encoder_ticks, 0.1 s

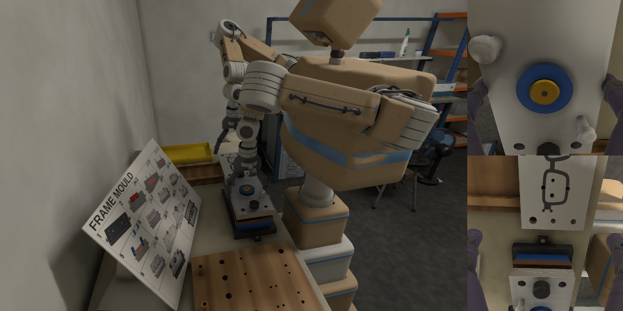R joints 125 26 -127 138 -55 7 14, 273 -220 146, 0 0 -100, -100 1 0, 126, tips 0 -75 146, 0 74 146. L joints 106 -15 -113 100 -61 10 24, 275 -4 89, 0 0 -100, 100 0 0, 113, tips 0 65 147, 0 -65 147. Torso joints 510. Base. Camera 469 675 605, -19 -86 -47, -98 21 0
3474,2343,609,3615,1422,2128,2212,126,0,-75,146,0,74,146,3258,1872,760,3182,1356,2163,2326,113,0,65,147,0,-65,147,510,0,0,2048

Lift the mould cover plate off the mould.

3474,2343,608,3615,1422,2127,2212,126,0,-75,146,0,74,146,3263,1874,764,3184,1354,2167,2327,98,0,14,144,0,10,131,511,0,0,2048
